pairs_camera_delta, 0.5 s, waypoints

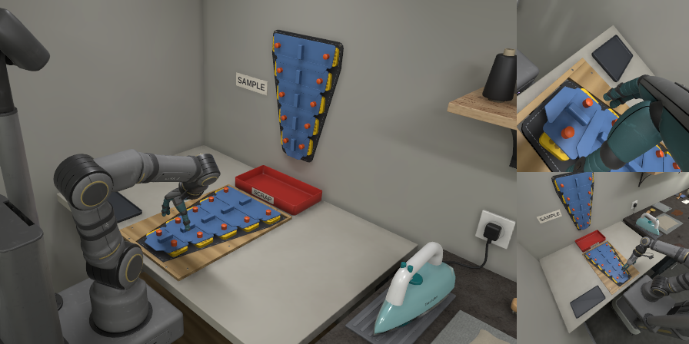R -222 130 1288, -4 90 44, -71 -34 62, 81, tips 12 -9 103, 18 90 104, 3 90 105. Base. Camera 809, 4 -90 -44

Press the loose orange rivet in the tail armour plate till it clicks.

position x=+0 y=-3 z=-2 rotation rx=+0.0 ry=-0.1 rz=+0.0 thumb thumb_x=+0 thumb_y=-1 thumb_z=+0 index index_x=+0 index_y=-1 index_z=+1 middle middle_x=+0 middle_y=-1 middle_z=+0 | base forward=+0 left=+0 turn_left=+0.0
